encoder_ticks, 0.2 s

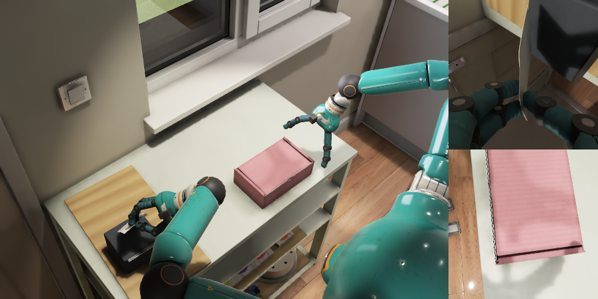R joints 27 120 -16 117 131 -45 29, 441 -341 132, 25 38 -89, 95 -28 15, 126, tips 0 -85 139, 12 84 141, -12 84 140. L joints 124 57 -96 108 54 -94 81, 620 206 188, 65 46 -61, -73 16 -66, 0, tips 0 7 144, 12 -9 147, -12 -5 146. Torso joints 410. Base. Camera 49 628 1242, 39 -54 -75, -79 -61 2
2352,3417,1870,3378,3539,1535,2376,126,0,-85,139,12,84,141,-12,84,140,3456,2695,953,3276,2665,979,2970,0,0,7,144,12,-9,147,-12,-5,146,410,0,0,2048

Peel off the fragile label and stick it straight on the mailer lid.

2370,3400,1853,3361,3562,1526,2344,126,0,-76,145,12,74,147,-12,76,145,3459,2685,962,3299,2657,985,2963,0,0,3,143,12,-6,144,-12,-1,144,410,0,0,2048
